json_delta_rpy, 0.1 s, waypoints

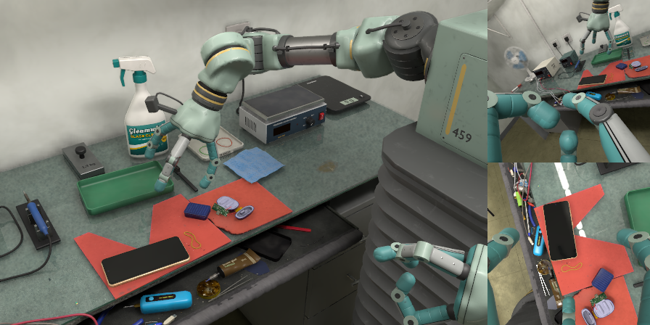R 486 -363 180, 48 -8 -87, -64 -71 -29, 122, tips 0 -70 147, 59 35 147, -59 35 147. L 396 71 270, 44 -90 -7, -90 -44 4, 9, tips 0 0 147, 16 -10 108, -16 -9 108. Camera 785 351 705, -45 -70 -55, -84 54 0

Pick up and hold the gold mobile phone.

{"right": {"position": {"x": 60.1, "y": 25.6, "z": -74.3}, "rotation": {"roll": 6.9, "pitch": 4.2, "yaw": -16.2}, "grip": 0.85, "thumb": {"thumb_x": 0.0, "thumb_y": 1.1, "thumb_z": 0.0}, "index": {"index_x": 1.0, "index_y": 0.8, "index_z": -0.5}, "middle": {"middle_x": -1.0, "middle_y": 0.8, "middle_z": -0.5}}, "left": {"position": {"x": 0.0, "y": -0.3, "z": 0.3}, "rotation": {"roll": -0.1, "pitch": -0.1, "yaw": 0.0}, "grip": 0.07, "thumb": {"thumb_x": 0.0, "thumb_y": 0.2, "thumb_z": 0.1}, "index": {"index_x": 0.0, "index_y": -0.1, "index_z": 0.2}, "middle": {"middle_x": -0.1, "middle_y": -0.3, "middle_z": 0.3}}}
